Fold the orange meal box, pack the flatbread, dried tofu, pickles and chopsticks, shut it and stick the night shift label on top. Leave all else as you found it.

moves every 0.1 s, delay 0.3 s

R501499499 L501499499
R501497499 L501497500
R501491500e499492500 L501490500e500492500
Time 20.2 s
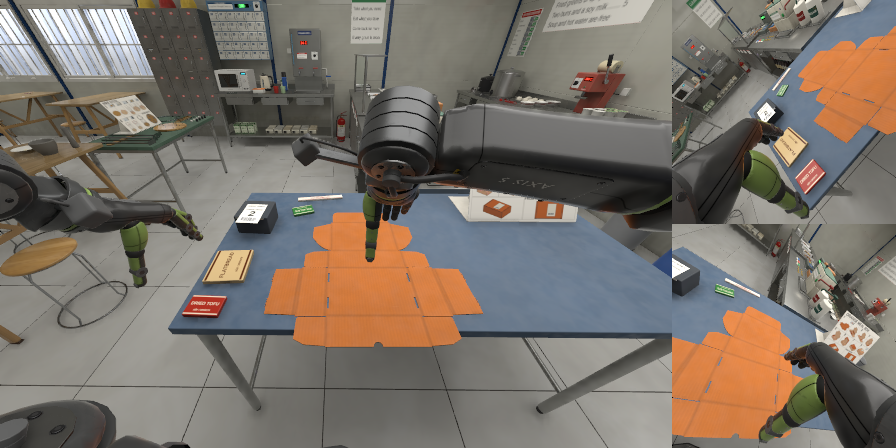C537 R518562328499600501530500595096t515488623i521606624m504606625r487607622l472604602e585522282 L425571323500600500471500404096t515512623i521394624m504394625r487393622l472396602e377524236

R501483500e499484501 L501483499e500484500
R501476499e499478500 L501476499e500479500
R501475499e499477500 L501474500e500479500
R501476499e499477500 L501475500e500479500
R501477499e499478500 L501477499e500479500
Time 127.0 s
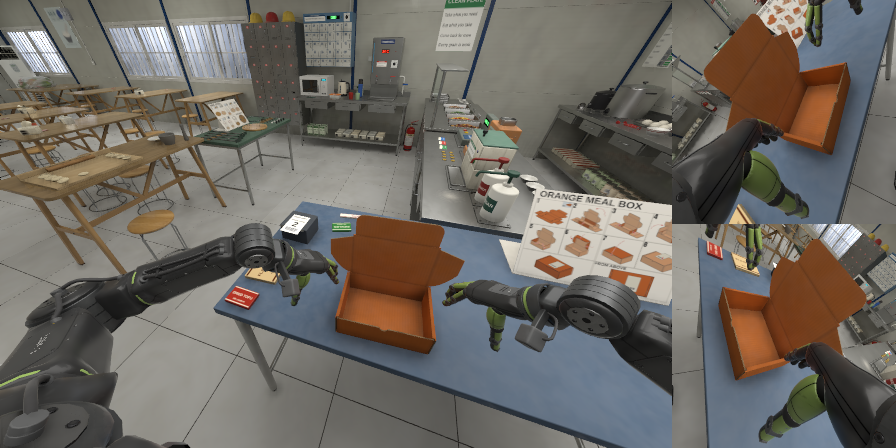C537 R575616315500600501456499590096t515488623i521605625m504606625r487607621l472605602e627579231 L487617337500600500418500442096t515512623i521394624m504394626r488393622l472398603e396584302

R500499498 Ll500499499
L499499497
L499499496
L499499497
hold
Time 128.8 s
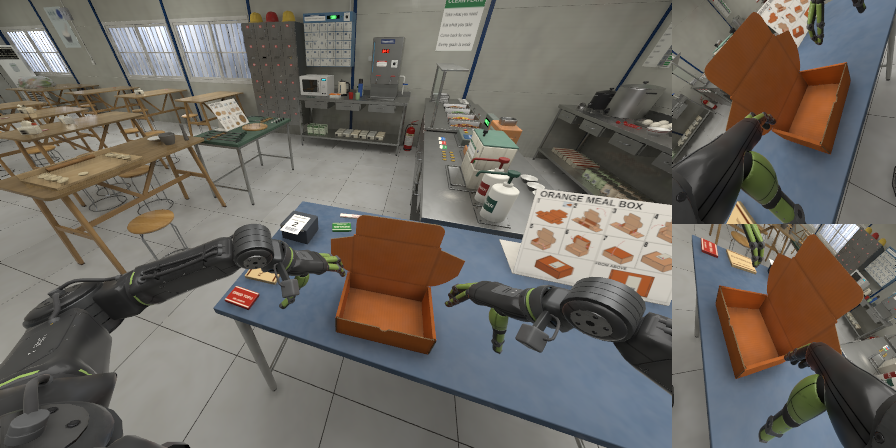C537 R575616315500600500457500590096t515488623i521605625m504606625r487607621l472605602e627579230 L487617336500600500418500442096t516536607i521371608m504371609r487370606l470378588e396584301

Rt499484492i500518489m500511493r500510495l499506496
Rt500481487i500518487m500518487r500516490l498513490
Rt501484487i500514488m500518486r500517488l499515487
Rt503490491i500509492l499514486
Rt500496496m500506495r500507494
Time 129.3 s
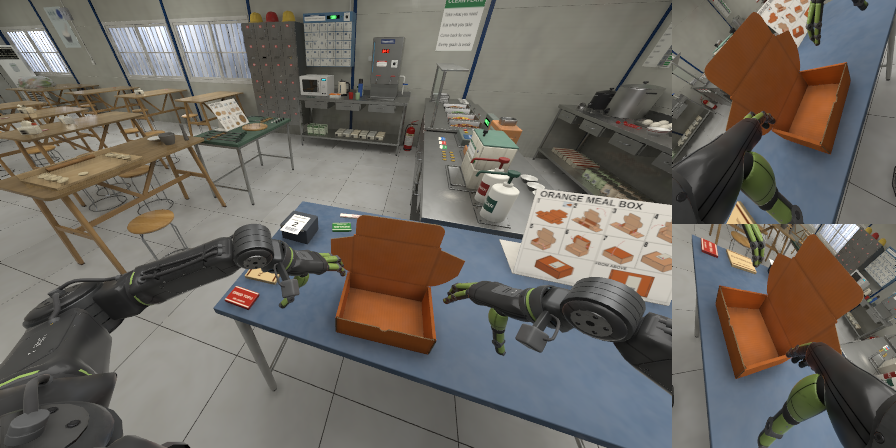C537 R575616315500600500457500590096t515480619i521615620m504612622r487610620l472606601e627579230 L487617336500600500418500442096t515536606i521371607m504370608r487369604l470377586e396584301

Rr500505495l499506493
L499499499t500498502i500502502m500502502r500502502l500501501
R503499492500504500500 L486501509500508500500i500501500m500501500r500504504
R508498483500509500500t500500499 L467504524500520500500t500499501i500501501m500501501r500501501
R511498478500512500500 L456505533500526499500r500502502
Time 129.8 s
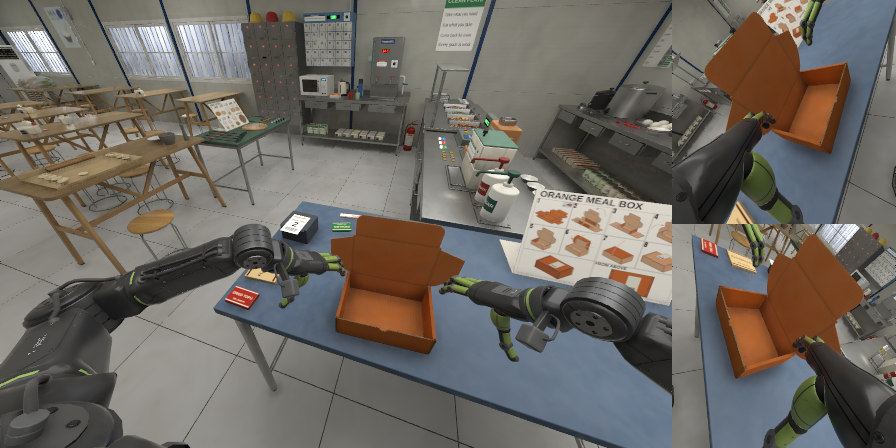C537 R575616315500600500457500590096t516464607i521630607m504630608r487629606l470624584e627579230 L487617336500600500418500442096t515536606i521371607m504370608r487369604l470377586e396584301

R511498477500512500500 L453505536501527498500t500496503i500503502m500502501
R512499477500512500500 L453506537501527498500t500491506i500506503m500503501
R513499477500513500500 L453506537501528499500t500499502i500502502m500502502
R513499478499513500500 L455505536501528499500t500501500i500499500m500500501
R511498479499511500500 L458505533501526499500t500497502i500501501m500502501
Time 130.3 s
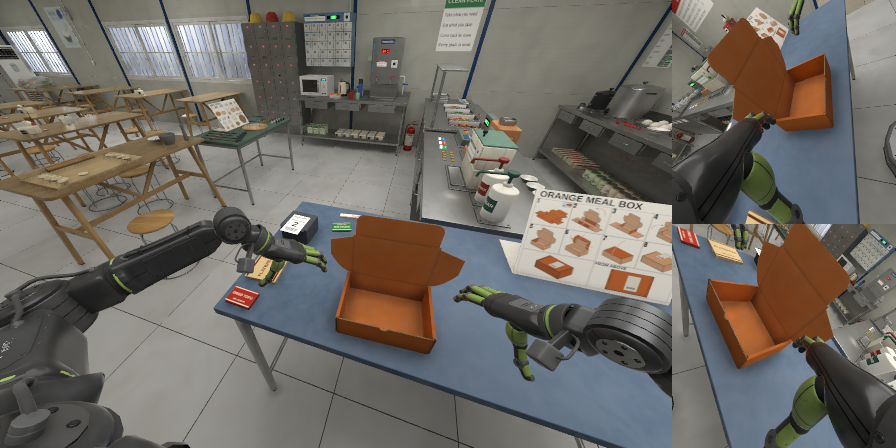C537 R580616306500600500472500596096t515464606i521630607m504630608r487631604l469625583e630575220 L470619349501600500404501473096t515534608i521372609m504371609r487373608l471380589e390578297

R509498481500509500500 L464505528501522500500t501500500i500499500m500500501
R506499488500506500500 L479502515500513501500t500496503i500502502m500501501
L494500503500505501500t500502500i500499500m500499500
Lt500503498
Lt500504497
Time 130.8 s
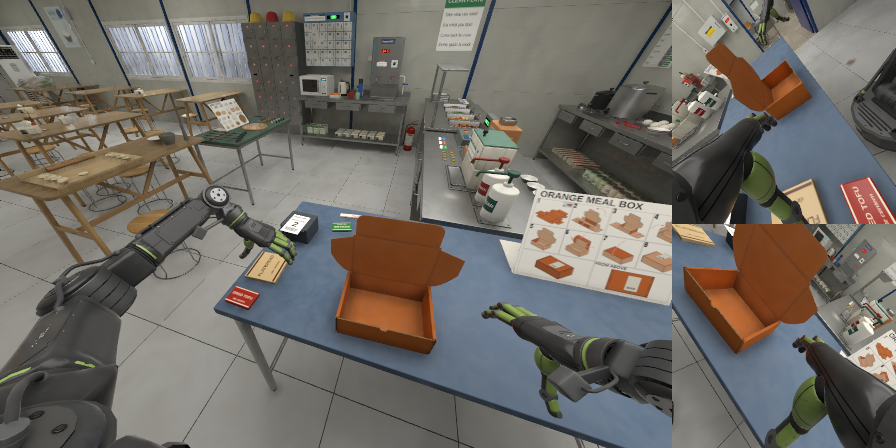C537 R586615295500600500494500600096t515464606i521630607m504630608r487631604l469625583e631566207 L446623368504600500402504520096t515529612i521375611m504374611r487373608l471380589e400580307

hold
hold
R500500500 L500499500
L500499501
hold
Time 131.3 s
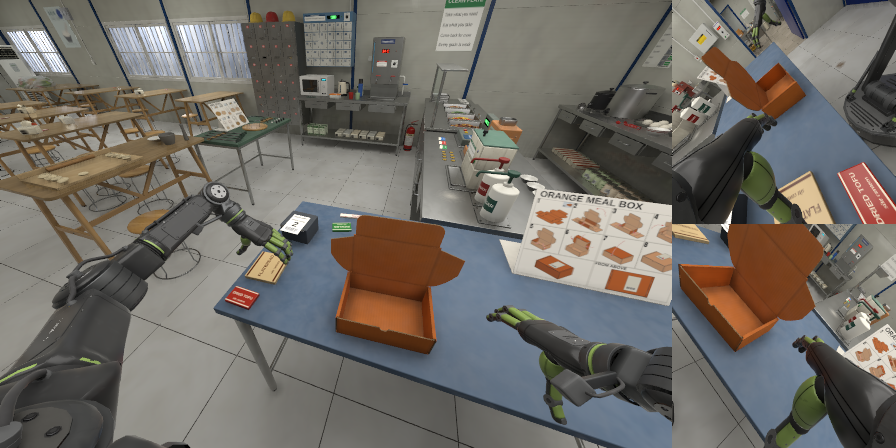C537 R587615294500600500496500600096t515464606i521630607m504630608r487631604l469625583e631565206 L445623369503600499403503524096t515532610i521375611m504373611r487373608l471380589e402580309

hold
hold
B504504500
B513512498
B524522497
Lm500501501 B531527496
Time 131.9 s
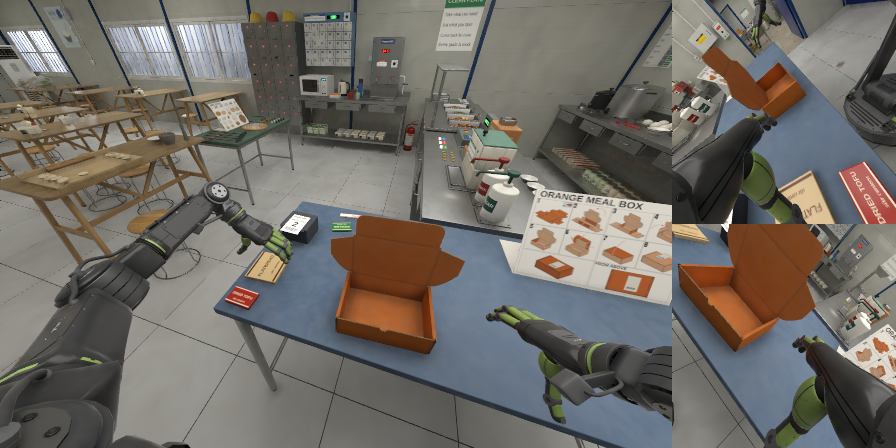C537 R587615294500600500496500600096t515464606i521630607m504630608r487631604l469625583e631566206 L445623370503600499403503525096t515532610i521375611m504373611r487373608l471380589e403580309

B530526497
L500501502 B521519498
hold
hold
hold
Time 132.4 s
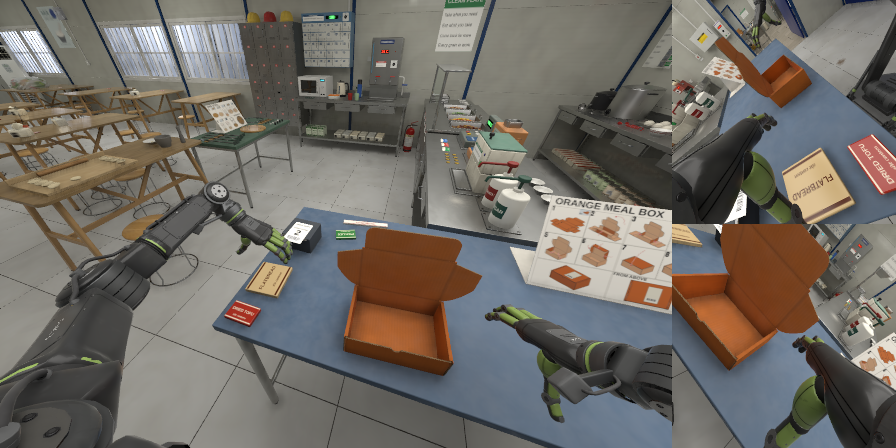C537 R587615294500600500496500600096t515464606i521630607m504630608r487631604l469625583e632566206 L445624370503600499403503524096t515532610i521375611m504374612r487373608l471379589e403580308

hold
hold
hold
hold
hold
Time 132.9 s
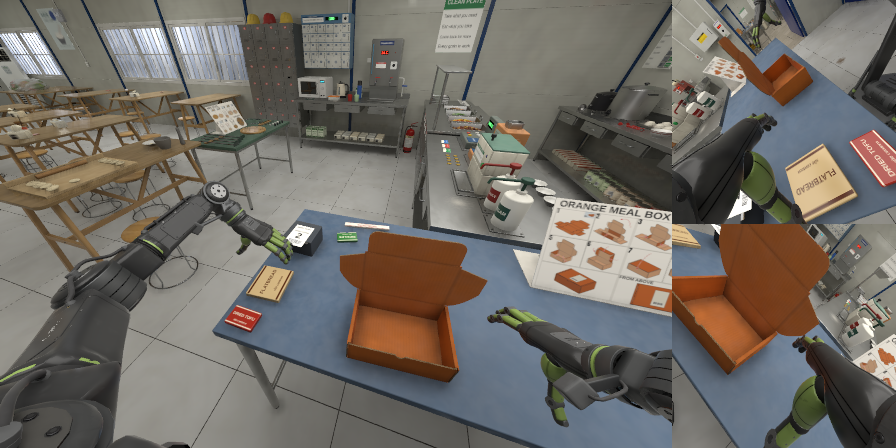C537 R587615295500600501496499600096t515464606i521630607m504630608r487631604l469625583e631565208 L444622370503600500403503524096t515532610i521375611m504374612r487373608l470379589e401580311

hold
hold
L502526498500499500500
L503553498500498500500
L502561499
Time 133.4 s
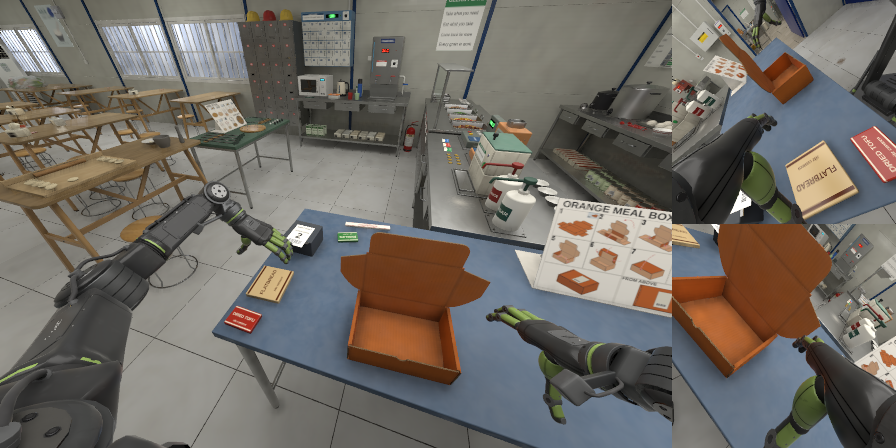C537 R587615294500600500496500600096t515464606i521630607m504630608r487631604l469625583e631565206 L445623370503600499403503524096t515532610i521375611m504374612r487373608l470379589e402580309

L501553499
L501538498
L501523498t500499501i500501500r500502501l501500500
L500512499t500497502i500502502m500501501
L500506499t500499502i500505504m500505504r500505504l501505505
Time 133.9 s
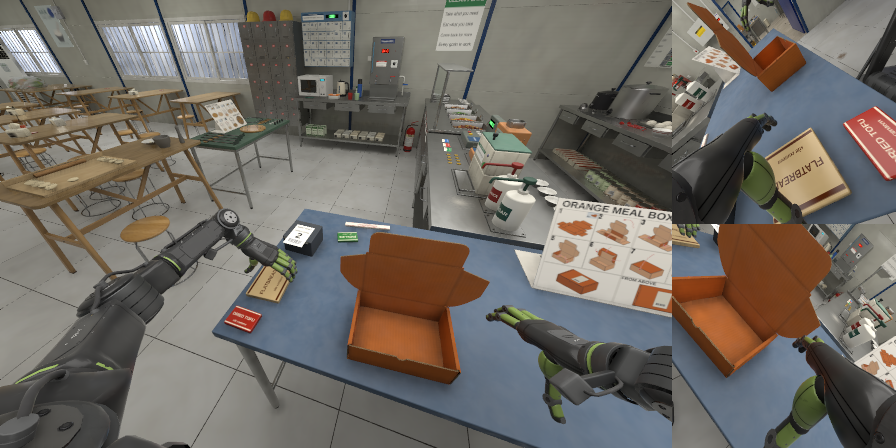C537 R587616294500600500496500600096t515464606i521630607m504630608r487631604l469625583e631566206 L445647369503600499403503523096t515532610i521375611m504374612r487373608l470379588e407589308

L500502500t500493506i500511509m500512509r500512509l501511510
Lt500490507i500513509m500512509l501511510
Lt500493505i500514509m500513508r500512508l500511509
Lt500504496i500515506m500513505r500512505l500510506
Li500503501m500515504r500513503l500508505
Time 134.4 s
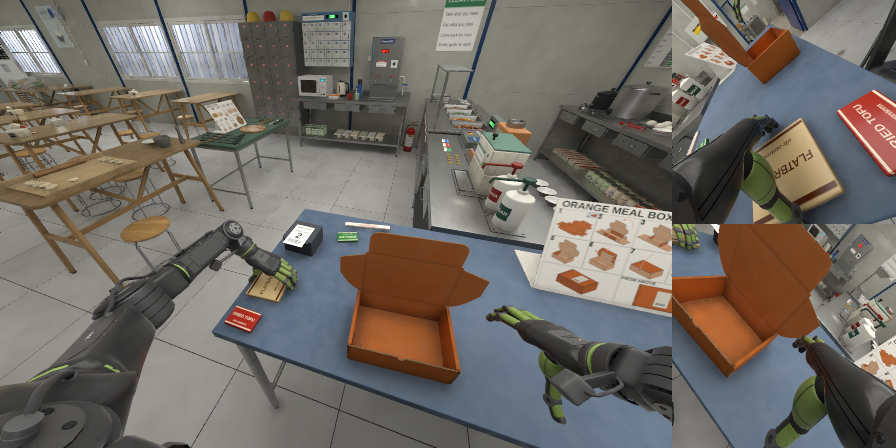C537 R587615294500600500496500600096t515464606i521630607m504630608r487631604l469625583e631566206 L445654369503600499403503523096t515529613i521380615m504379617r488379613l472384594e410592308

Lm500514502r500512501l500505503
Lm500513502r500506500l500502501
Lt500497502i500501500m500501500r500498501l500497498
Lt500488507i500508503m500502501
Lt500485508i500510503m500503501
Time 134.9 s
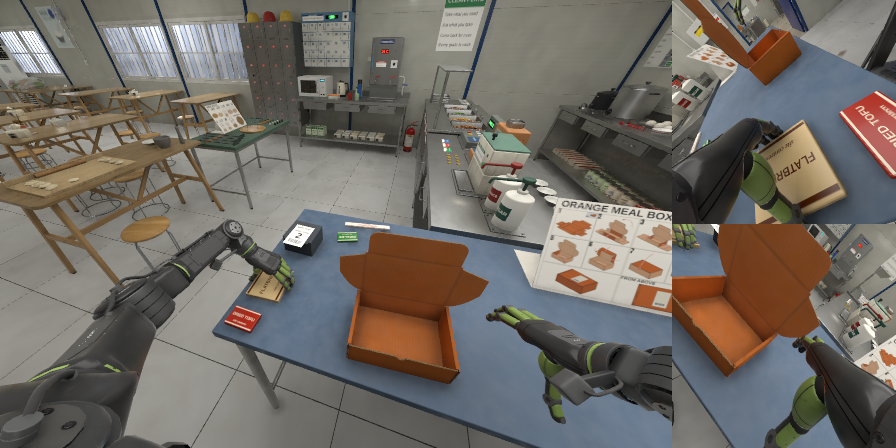C537 R587616295500600500496500600096t515464606i521630607m504630608r487631604l469625583e631566207 L446654370504600500403504523096t515531611i521393623m504392624r488399621l472400605e410592309

Lt500492504i500504501m500502501r500501500
Lt500497502i500502501m500504502r500501500l500501501
Lr500502500
Lt499498501i499504502m500505502r500503501l500502501
Lt499496502i499506502
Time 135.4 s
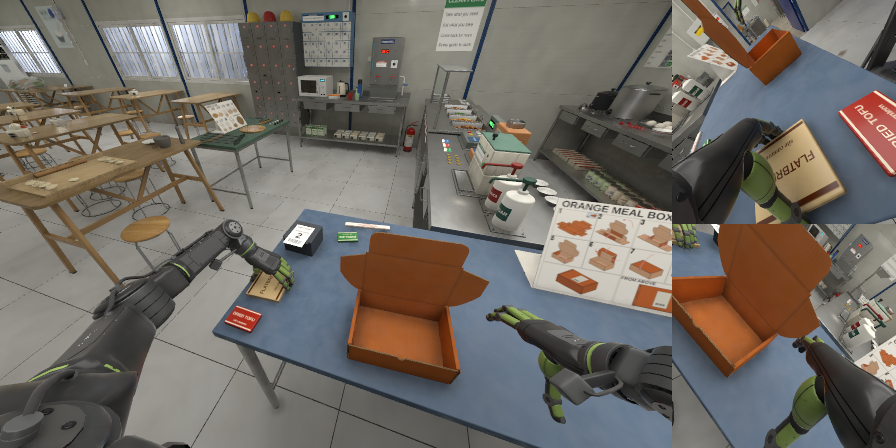C537 R587616295500600500496500600096t515464606i521630607m504630608r487631604l469625583e631566207 L446654370504600500403504523096t516525615i521395624m504392624r487396622l472397603e410591308

Lt500495502i500507502
Li500508502m500505501r500502500
Li500507502
Lt499495502
L498501498t499494503i500508503m500506502r500503501
L498499498
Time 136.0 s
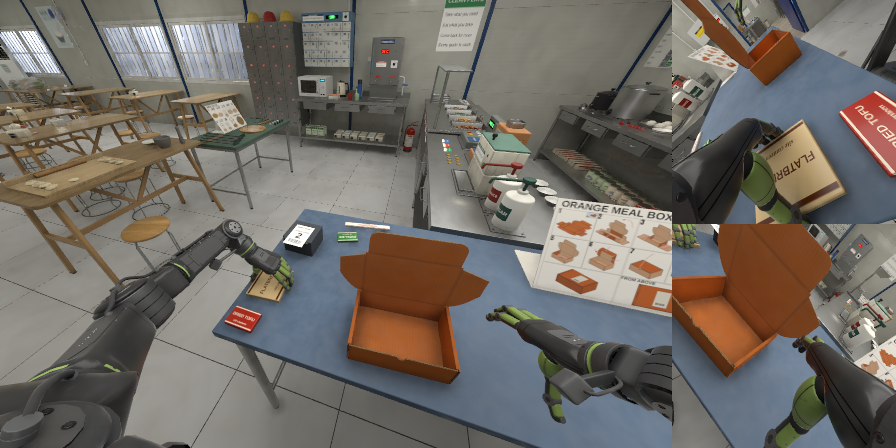C537 R587616295500600500496500600096t515464606i521630607m504630608r487631604l469625583e631566207 L446653370504600500403504523096t516525615i521395624m504393624r487397622l472399604e410591309

L498498499t499492503i500512503m500507501r500504501l500501501
hold
Lm500503500
Lt498491504i499513503
hold
Lt498489505i500514504r501504501
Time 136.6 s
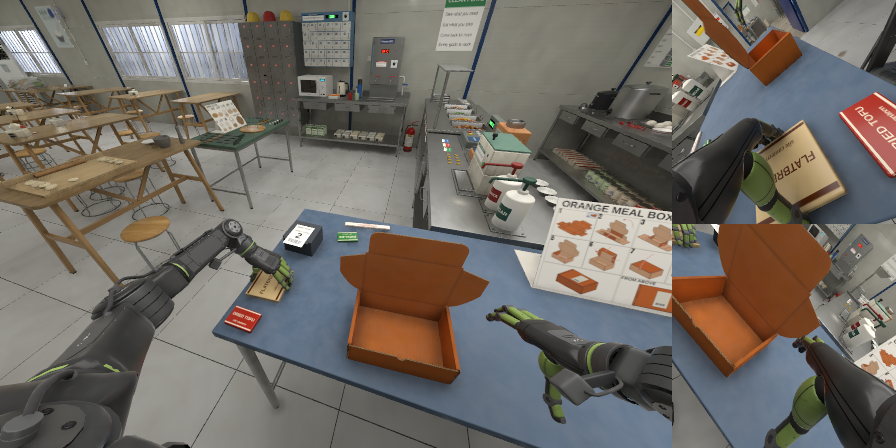C537 R587615295500600500496500600096t515464606i521630607m504630608r487631604l469625583e631566206 L446653370504600499403504523096t516524616i521395624m504397625r487397622l472400605e409591308

L499500499
L499498499t499487505i500515504m500503501
L499495499
L500492499t499486505i499516504m500504500
L500489499
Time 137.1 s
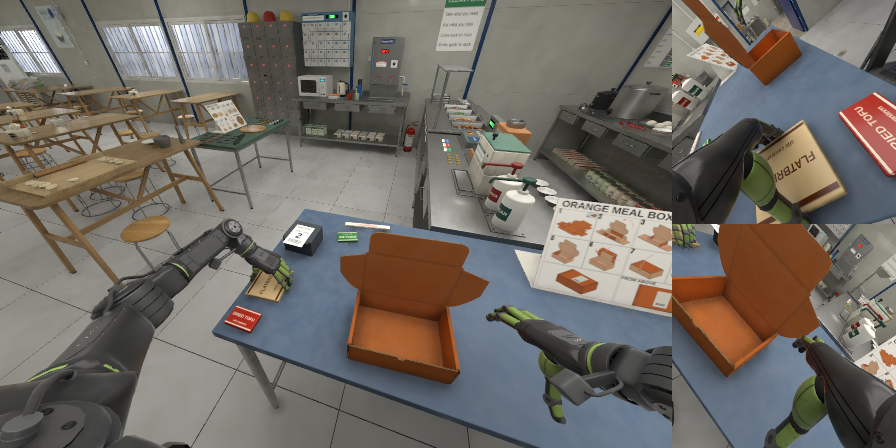C537 R587616294500600500496500600096t515464606i521630607m504630608r487631604l469625583e631566206 L445653369503600499403503523096t515524616i521395624m504397625r488397622l472400605e409591308

L500486499t498485505i499518504m500505500r500506501
L500482499t498484505i499519504m500506500
L500479499e493490501
L500477499t498484506i500521505m501507501r501507502
L500476499
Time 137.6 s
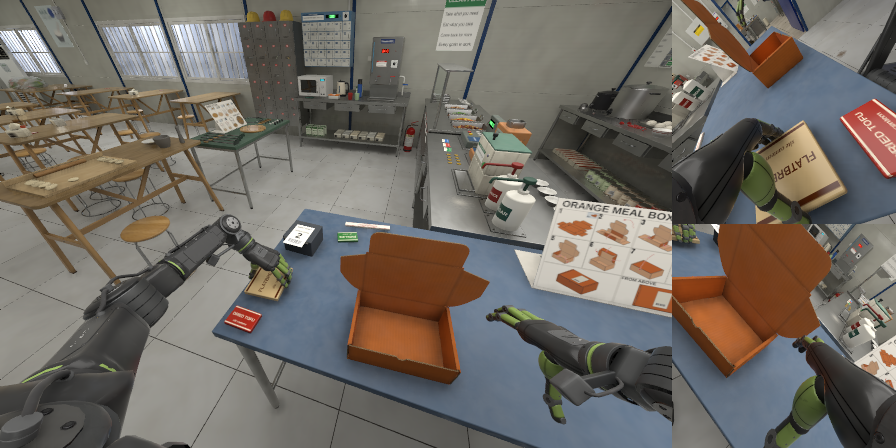C537 R587615294500600500496500600096t515464606i521630607m504630608r487631604l469625583e631566206 L445648369503600500403503523096t516523617i521395624m504396625r487396622l472400605e408590308

L500475499
L500473499
L499474499t502482504i499508501m500504500r500499499
L500477499t502488502i499500500m499503500r499497499l500501500
L502479497t500519492i500486496m499501499r499498498l500502501
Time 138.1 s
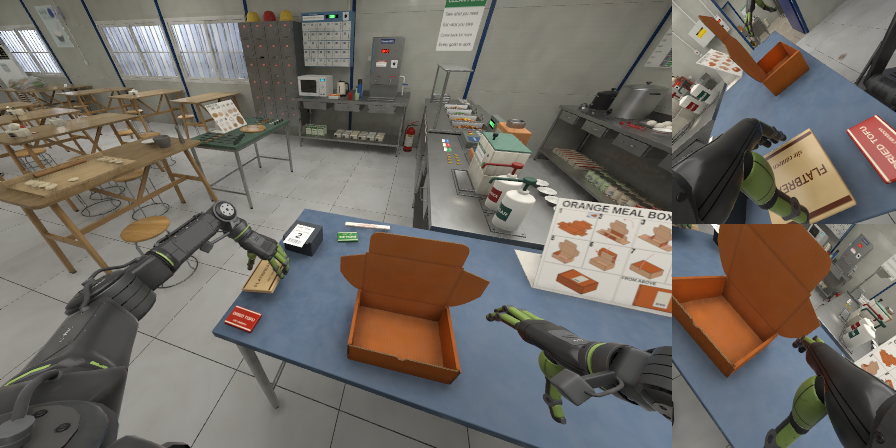C537 R587615294500600500496500600096t515464606i521630607m504630608r487631604l469625583e631566206 L445636369503600500403503523091t514512621i521411628m505401626r488402624l472400605e404585308

R502499500 L511487488500500501500t499516497i501489496r500501499l500502501
L513495486t499499501i501491497r500502499
L507499492t500497503i500497498r500503500
L501499498t500495502i500500499r500502500
Lt500494501i500502500
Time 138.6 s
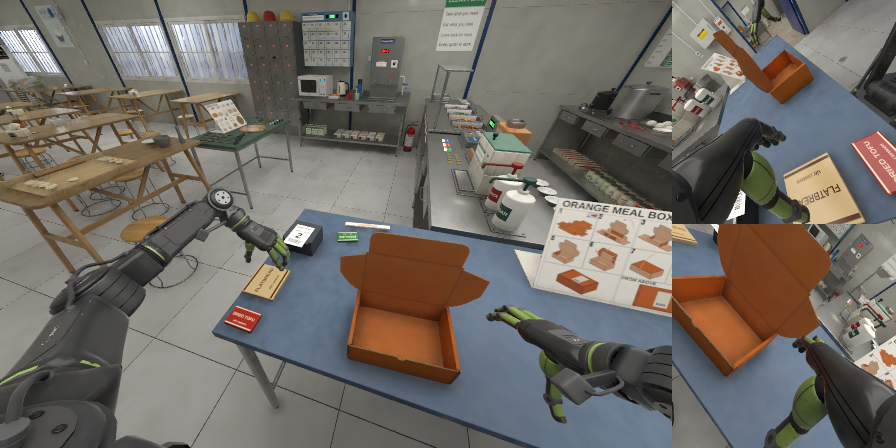C537 R587615295500600500496500600096t515464606i521630607m504630608r487631604l469625583e631566206 L449626366502600500403502523096t515517620i521405627m504404625r488401622l472402606e401582307

Lt500494502i500504501m500502500
Lt500482503i500510501m500505500
L496502502500501500500t501487503i500508501m500503500r500498499l500498499
L489508507500503500500t499503499i500492498m500490498r500489497l500492496
L485514512500505500500t500525491i500477493m500480495r500480493l500484489
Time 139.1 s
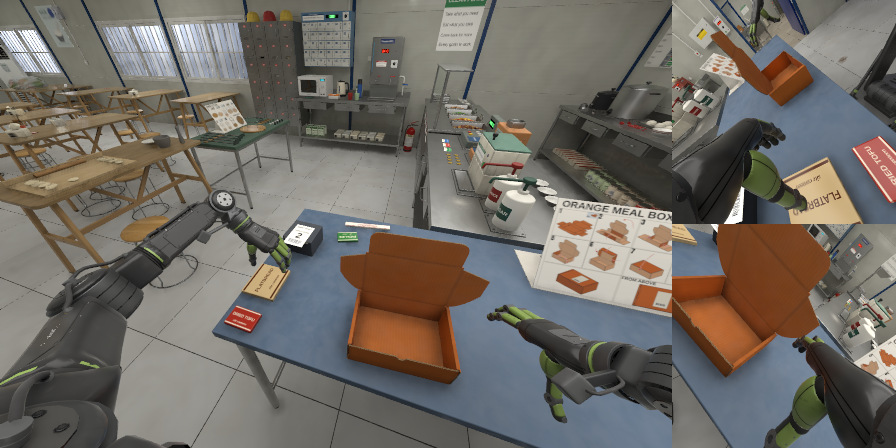C537 R587615295500600500496500600096t515464606i521630607m504630608r487631604l469625583e631565206 L449626366502600500403502523085t515505625i521405626m504405625r488403622l472403606e400582306

L484516514500506500500t500531487i500473490m500477492r500482494l500482487
L486522511500505500500t502523489i500480491m500485494r500488494
L493532505t499511494i500488494m500489495r500493496l499494494
L499539501t500504497
L500538499501500501500t499501499
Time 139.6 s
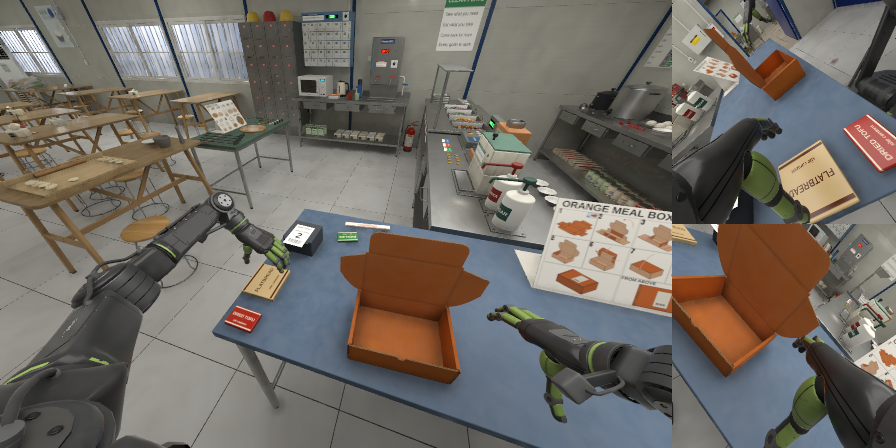C537 R587615295500600500496500600096t515464606i521630607m504630608r487631604l469625583e631565206 L443633371502600499405503530096t515521618i521387619m504386619r488384615l472385594e406583310

L500530499r500499499
L500520499
L500512499
L500507499
L500504499
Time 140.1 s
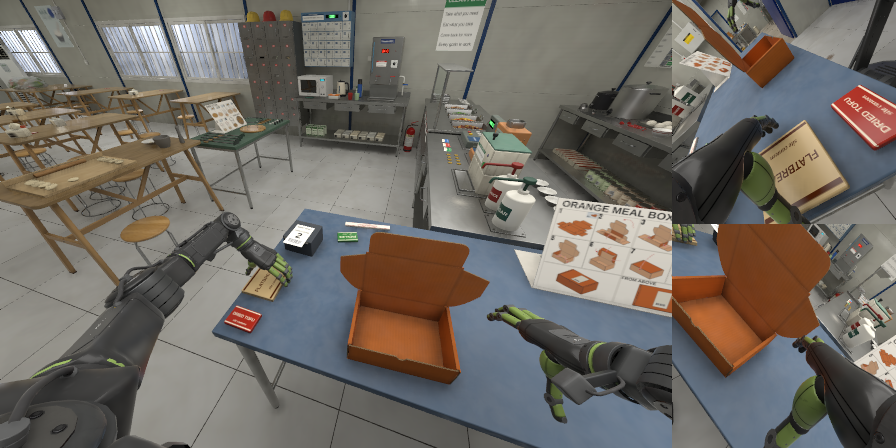C537 R587615295500600500496500600096t515464606i521630607m504630608r487631604l469625583e631565206 L441652372502600499405502531096t515528614i521379615m504378616r487378612l472384594e413588312

hold
hold
hold
L500497499t500494504i500511507m500511507r500509507l500510508
L500495499t500488507i500512508m500512508r500511508l500511509
Li500513508m500512508r500511508l500511508
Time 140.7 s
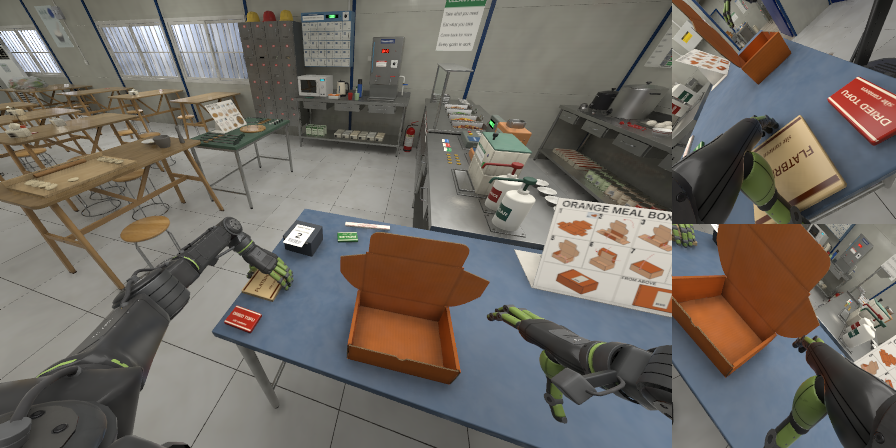C537 R587615295500600500496500600096t515464606i521630607m504630608r487631604l469625583e631565206 L441655372501600500405502531096t515528614i521379615m504378616r487378612l472384594e416590312

Lt500501500i500513506m500514505r500513505l500506504
Lt500506496i500501500m500515503r500513502l500507504
Lt500502498i500504502m500503501r500506501l500501501
Lt500488504i500505502m500501500
Lt500475508i500510503m500502500r500498500
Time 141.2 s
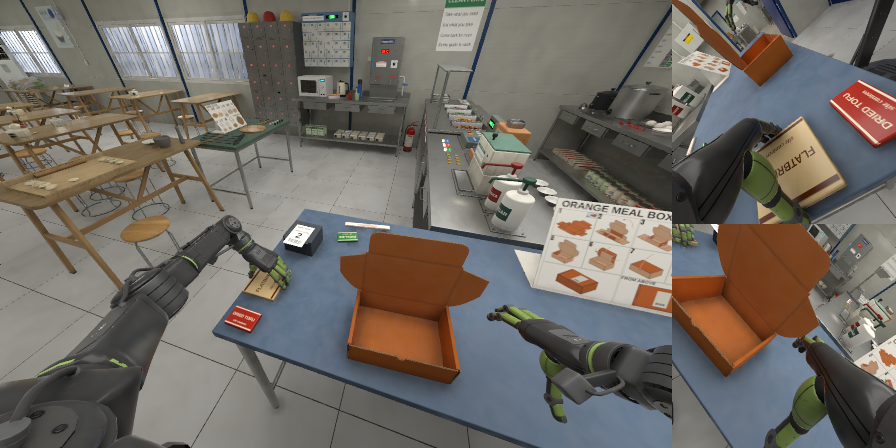C537 R587615295500600500496500600096t515464606i521630607m504630608r487631604l469625583e631565206 L442653372502600500405502531096t515523617i521391623m504390624r487394621l472398603e415589313

Lt501470508i500514504m500506501r500503501
Lt500474507i499517505r500506502
Lt499478505i499520505m500507501r501509502
Li499521506r501505501
L500503498
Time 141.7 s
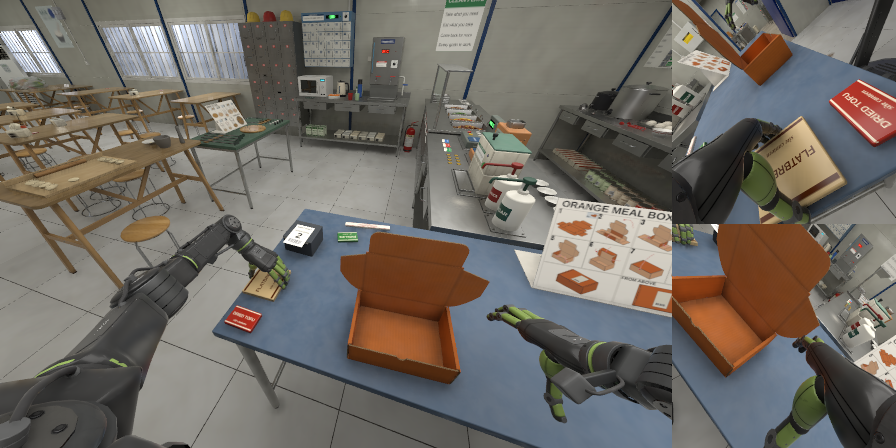C537 R587615295500600500496500600096t515464606i521630607m504630608r487631604l469625583e631566207 L441653373502600500405501531096t516517620i521389622m504391624r487392621l472400604e415589313

L500500498
L500498498t498480503
L502494497
L504491495500499500500
L506487492500498500500t496482503i500523507m501509502
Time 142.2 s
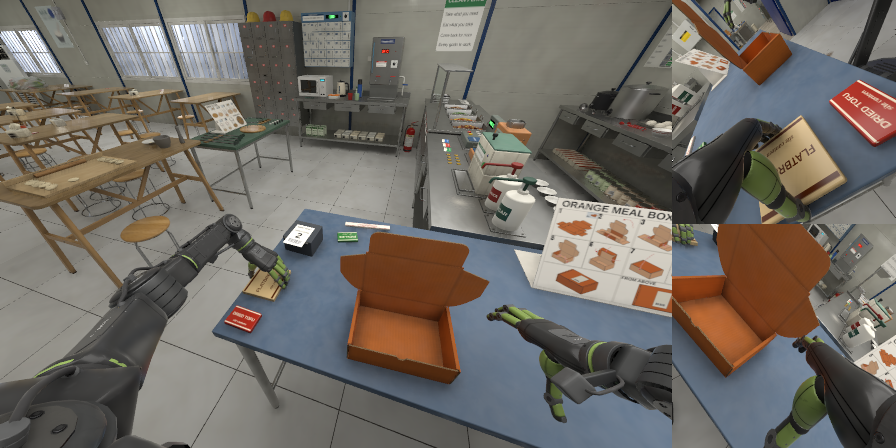C537 R587615295500600500496500600096t515464606i521630607m504630608r487631604l469625583e631566206 L441653372500600500405500531096t516516621i521388622m504391623r488392620l472400604e415589313

L509483489t495483503
L513481484500499500500e481496489
L516480481500498500500t495483502i499519505r501507502
L520479477
L524478473500499500500
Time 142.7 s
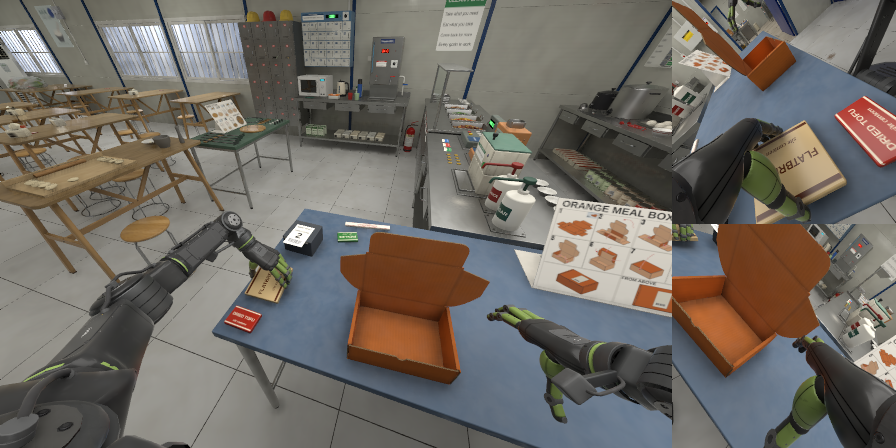C537 R587615295500600500496500600096t515464606i521630607m504630608r487631604l469625583e631565206 L445647369501600500404501530096t516516621i522390623m504391624r488391620l472400604e409589309

L527478470500498500500t496486502i499508501m501517502r501513503l500501500
L530480468t503477504i500508498m500514500r499505501l500503501
L534482468500499500500t503504501i501488497m499502500r499504500
L530486475t503508499i501487497
L515493487i501487498m500495500
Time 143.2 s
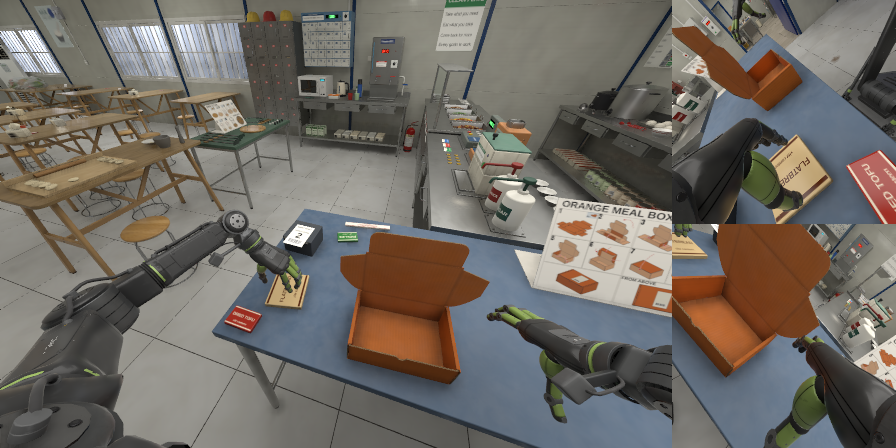C537 R587615295500600500496500600096t515464606i521630607m504630608r487631604l469625583e631565206 L458636355500600500404500527075t511499624i520415629m505403625r488399622l473401605e399587302

hold
Li500499499
L499499499500499500500t500503500i500497499m500498500r500498500l499495498
L498499503500486500500t500512497i500486495m500486497r500486497l499489494
L497498510500467500500t500520493i500476489m500477491r500477491l499479486
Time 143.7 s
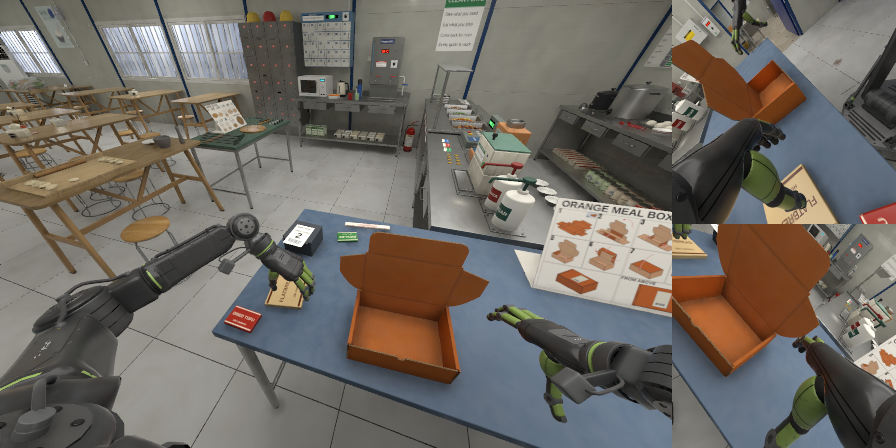C537 R587615295500600500496500600096t515464606i521630607m504630608r487631604l469625583e631566206 L468632347500600500403500526086t515503624i521403626m504403625r488402622l473406607e397587301

L495497514500456500500t502526487i499477487m500476488r500476487l498478483
L495498515500453500500t501519488m500485490
L495501516500453500500t498510491i500491492m500490492r500493494
L496505517501453499500t499503496i500495496r500495496
L496507518501453499500t499502498l499496496
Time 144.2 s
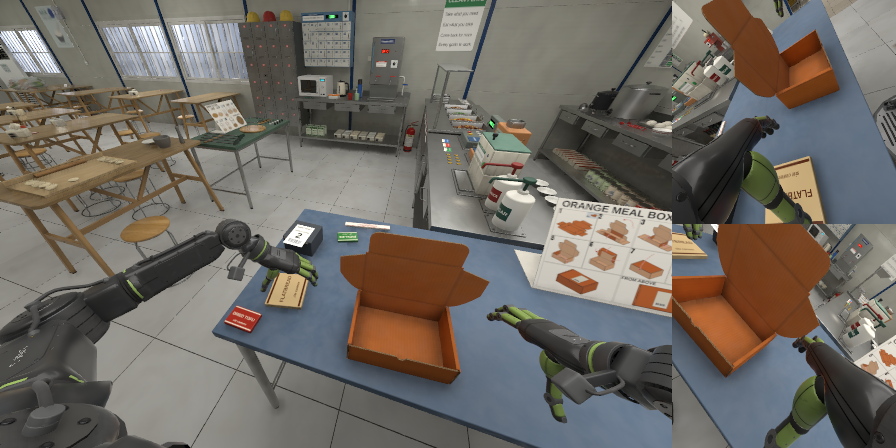C537 R587615295500600500496500600096t515464606i521630607m504630608r487631604l469625583e631565206 L466631351499600500403499476096t516528615i521379614m504378616r488378612l472385594e392585296

L495508517501454500500
L495515516501456500500t500501499l499496496
L497525514501458500500l499497496
L498533508501471501500
L499536503501488501500
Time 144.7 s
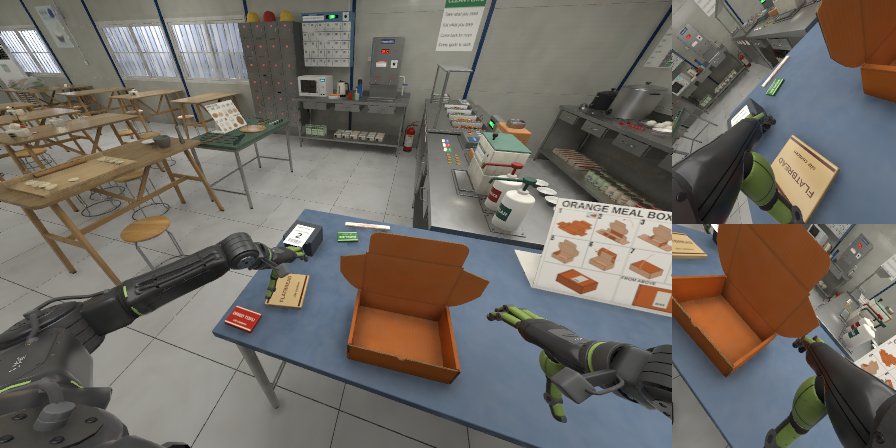C537 R587615295500600500496500600096t515464606i521630607m504630608r487631604l469625583e631566207 L464635361501600500456500410096t515535609i521372609m504371610r487371606l470379588e391587293

L499532500
L499524499
L500515499
L500508499t500499501i500503502m500502502r500503502l501502502
Lt500492508i500512510m500512510r500512510l501512511
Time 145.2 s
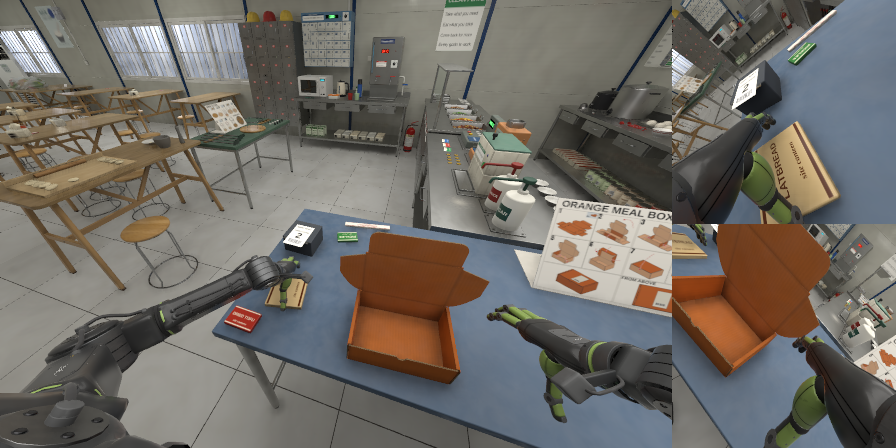C537 R587615295500600500496500600096t515464606i521630607m504630608r487631604l469625583e631566206 L463652364500600501488501401096t515535608i521372609m504371610r487371606l470379588e399600292

L500498499500499500500t500487509r500512509l501512511
L500495499t500495505i501513509m500513509r500512509l500506505
L499497499t500503497i500503502m500505502
L499498499t501501498i500504501m500500498
Lt500496501
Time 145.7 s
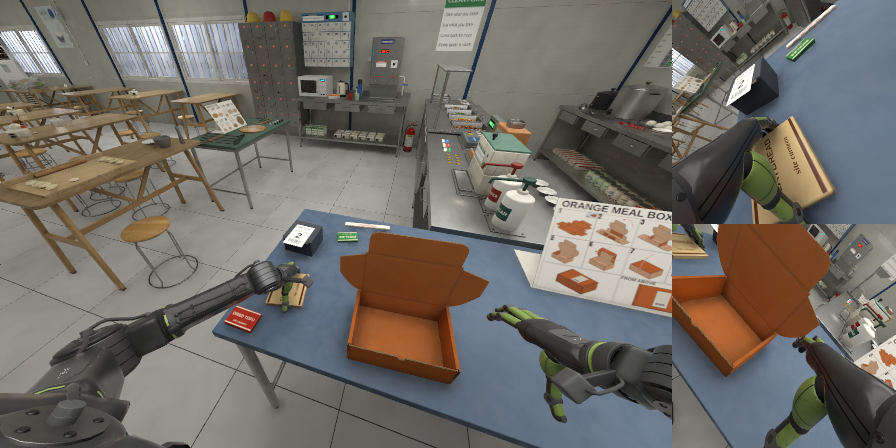C537 R587615295500600500496500600096t515464606i521630607m504630608r487631604l469625583e631566207 L463655364500600502489502401096t515528614i521381617m504379617r488382615l472391599e400602292

L502499496t500493504i500505502m500502501r500503501l499500500
L506498492t500494504i500505503m500504502
L512498485500501500500t500495502i500507503m500505502r500504501
L516499479t499495501i500510504m500505502l500501501
L518499471500503500500t498496501
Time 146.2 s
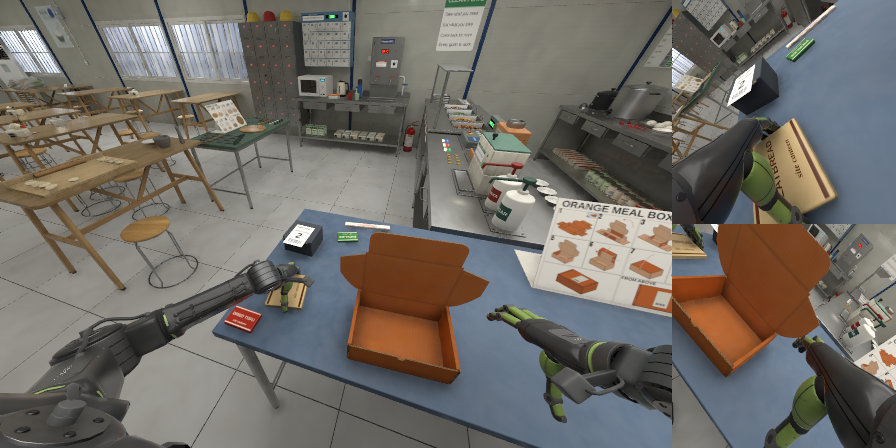C537 R587615295500600500496500600096t515464606i521630607m504630608r487631604l469625583e631566206 L464654363500600501489501401096t515526615i521385619m504382618r487386618l472392600e400601292

L517499464500505500500i500509504
L514499459500508500500t497498501
L511499457500510500500
L507499456500511500500e486494489
L504500456500512500500e484491489
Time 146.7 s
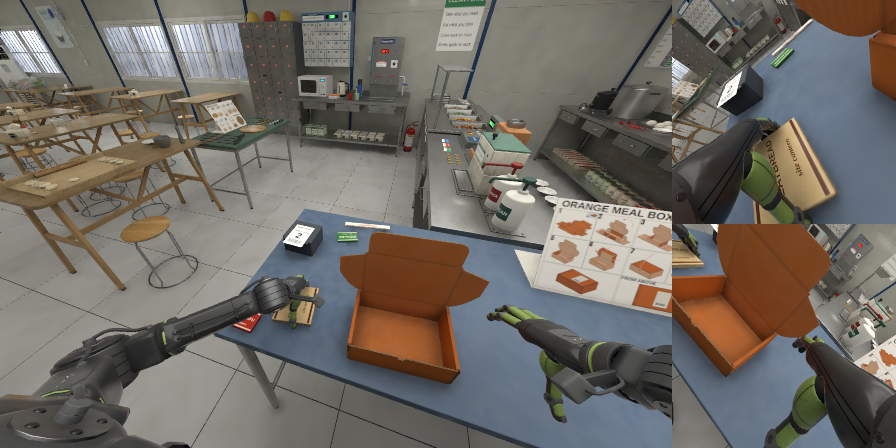C537 R587615295500600500496500600096t515464606i521630607m504630608r487631604l469625583e631566206 L473654348500600502483502402096t517522617i521385619m504385620r487386618l472394601e400605289

L500500459499510500500t497499500m500502501r501505502e485491488
L498499463499508500500
L497499471500506500500
L498500479500504500500
L498500487i500510504r501506502
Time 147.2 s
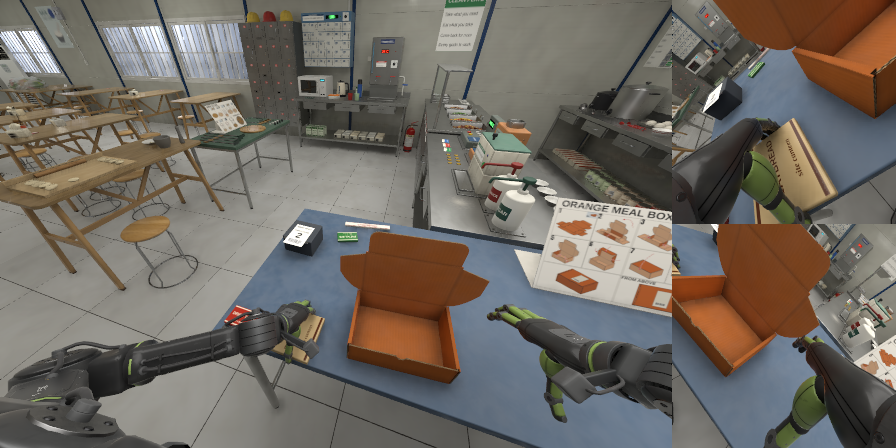C537 R587615295500600500496500600096t515464606i521630607m504630608r487631604l469625583e631566207 L475654325501600501464501407096t516523617i521385619m504385620r488386618l472394601e393602282

L499499492
L499499496
hold
hold
hold
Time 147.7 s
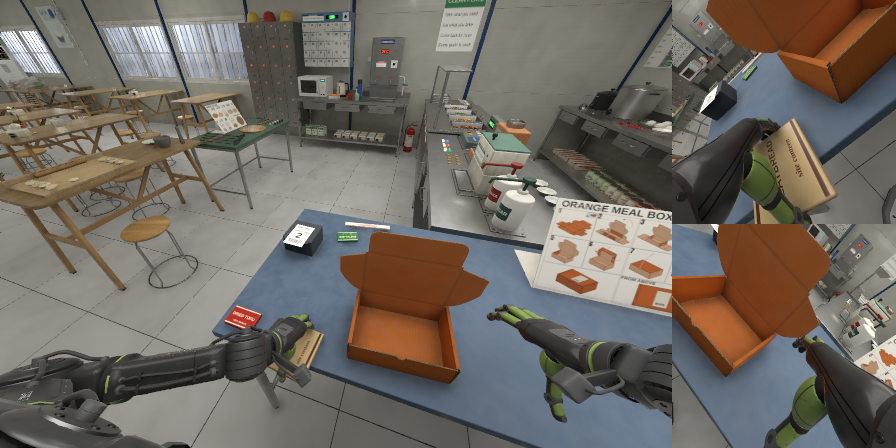C537 R587615295500600500496500600096t515464606i521630607m504630608r487631604l469625583e631566207 L475654317501600501459502409096t516523617i521385619m504386620r488387618l472394601e389599278

hold
Lt498498500r500507502
L499500500
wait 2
L499499500501500500500t498499501i500506503r500504501
L498498500502500500500t499500500i500501501m500501500r500501500
L499496499502500499500t500502499i500499499m500498499r500498499l500498499
L498495499504500498500t503504497i500497497m500496497r500496498l500496497
L495489497513499495500t497505497i500492494m500492495r500491494l501495496
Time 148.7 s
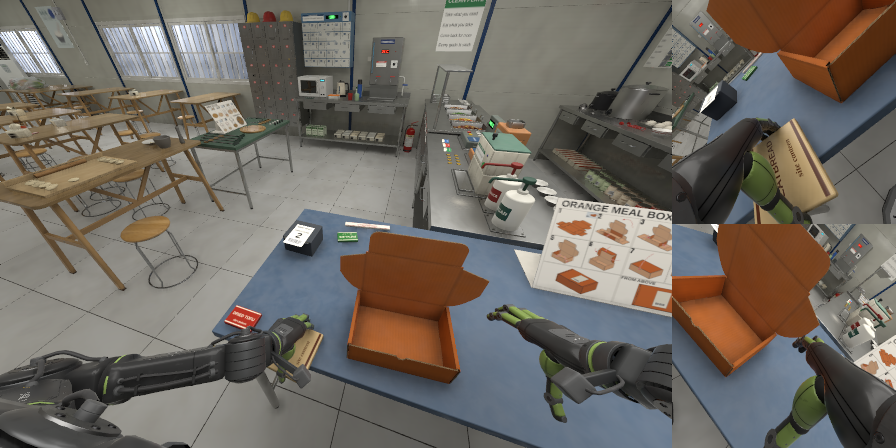C537 R587615295500600500496500600096t515464606i521630607m504630608r487631604l469625583e631566207 L474654317501600502459502409096t516524616i521385619m504386620r488387618l472394601e389599278

L492485494522499491500t498503498i500499500m500503503r500502501l500499500
L490486490525499489500t497500500i500514508m500511507r500513506l500512507
L489490487525499489500t499500500r500513507e486488470
L489493487524500490500i500518507m500513504r500512504l500509505
L491499486524500490500i500513503m500512502r500510501l500509504
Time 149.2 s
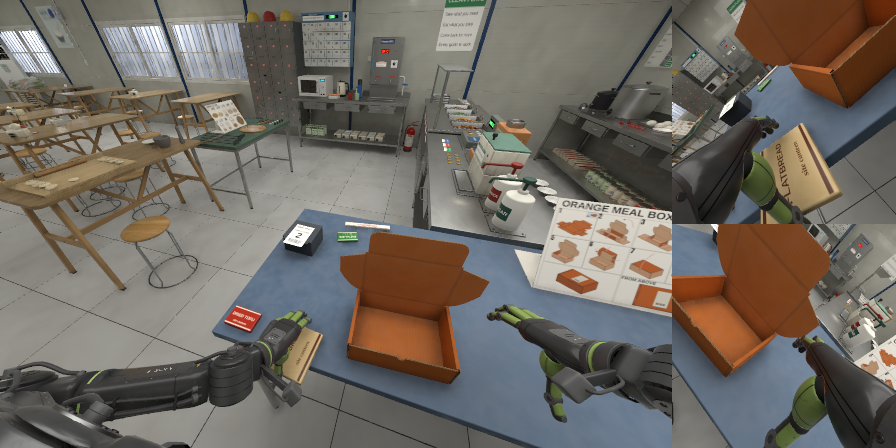C537 R587615295500600500496500600096t515464606i521630607m504630608r487631604l469625583e631566207 L473649316509597521460523411096t515529613i521378615m504380617r487381615l473392600e384596271

L492504485524500490500t501500500i500509501m500510501r500512500l500511503e501508478
L493506483523500490500i500511500m500513500r500512500l500511502e505512490
L493509484524500489500i500511500m500512500r500512500l500513500e511519492
L494513486525500489500t500501499i500511500m500512500r500512500l500511500
L498514491519500492500t500502499i500511500m500512500r500512500l500510500
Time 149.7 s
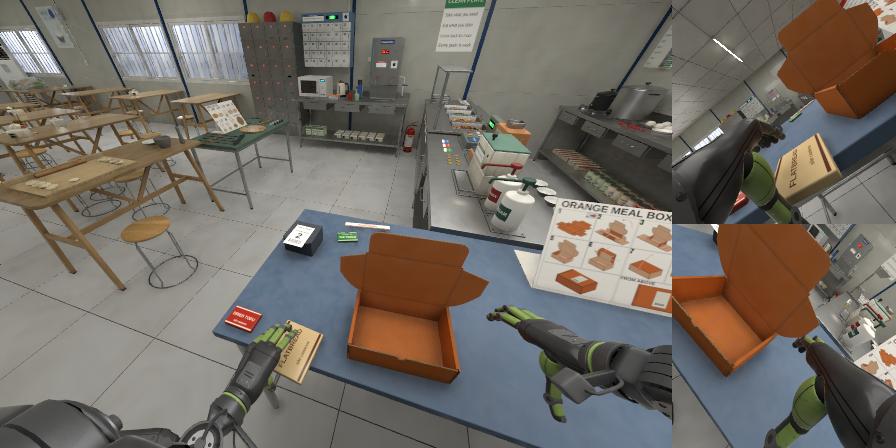C537 R587616295500600500496500600096t515464606i521630607m504630608r487631604l469625583e631566207 L468646310526575561469566432096t515529613i521403626m504401625r487402622l472410609e380594257

L501513498511500495500i500511500m500512500r500512500
L502509504i500511500m500512500r500512500
L503506507501500499500t500497502i500501500m499500500r500504500l500497500
L503503508t500486507i500505499m500501499r500502500l500498500
L503502507t500495503i500506500m500505500r500505500l500505500
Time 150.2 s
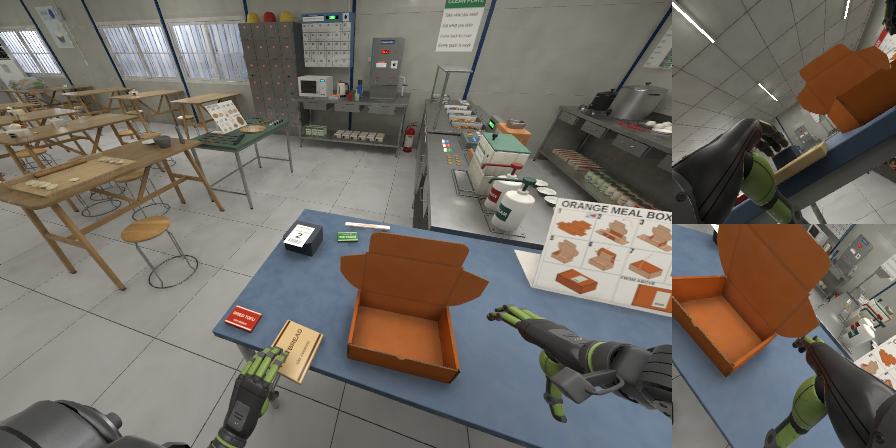C537 R587615295500600500496500600096t515464606i521630607m504630608r487631604l469625583e631566207 L466652306537543582482590461095t515531612i521421626m504421625r488422622l473427609e387605252

L501501504t500497502i500506500m500505500r500505500l500505500
L500500502t500499501i500505500m500504500r500505500l500505500
Lt500496502i500506500m500505500r500505500l500505500
Lt500496502r500505500l500505500
Lt500497502i500505500m500505500r500505500l500505500
